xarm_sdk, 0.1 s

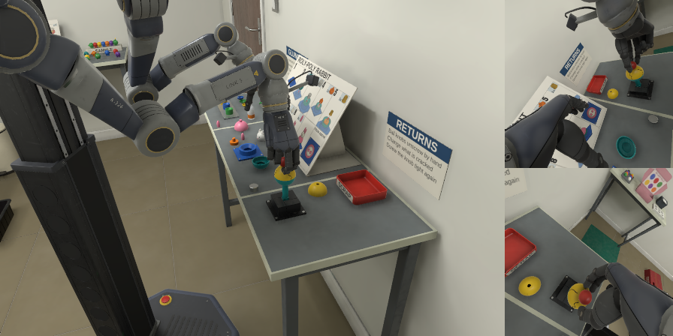R 418 137 155, -14 28 -95, 44 -84 -31, 34, tips 15 22 124, 24 71 125, 6 71 125, -10 40 66, -21 39 60. L 335 343 207, 0 0 -100, -98 21 0, 96, tips 15 12 123, 21 -106 124, 4 -106 125, -13 -107 122, -28 -104 102. Base. Camera 525 -624 613, -21 82 -53, 98 20 -7
right.set_servo_cartesian([417.9, 137.4, 154.7, -161.8, -0.2, 27.7])
right.set_gripper_position(297)
right.move_thumb(14.9, 22.2, 124.0)
right.move_index(24.3, 71.0, 125.0)
right.move_middle(5.8, 70.7, 125.1)
right.move_ring(-9.8, 40.1, 66.1)
right.move_little(-21.0, 38.7, 59.9)
left.set_servo_cartesian([334.5, 343.2, 206.8, -179.8, 0.0, -102.0])
left.set_gripper_position(850)
left.move_thumb(15.0, 12.0, 123.1)
left.move_index(21.1, -105.7, 124.2)
left.move_middle(4.0, -106.2, 125.3)
left.move_ring(-12.6, -106.9, 121.5)
left.move_little(-28.2, -104.4, 102.2)
base.move(0.0, 0.0, 0.0)

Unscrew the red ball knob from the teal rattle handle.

right.set_servo_cartesian([416.7, 137.2, 154.1, -161.8, -0.1, 0.2])
right.set_gripper_position(295)
right.move_thumb(15.5, 22.1, 124.0)
right.move_index(24.2, 70.3, 125.0)
right.move_ring(-9.9, 40.1, 65.7)
right.move_little(-20.8, 38.6, 59.9)
left.set_servo_cartesian([334.5, 343.0, 206.8, -179.8, -0.1, -102.0])
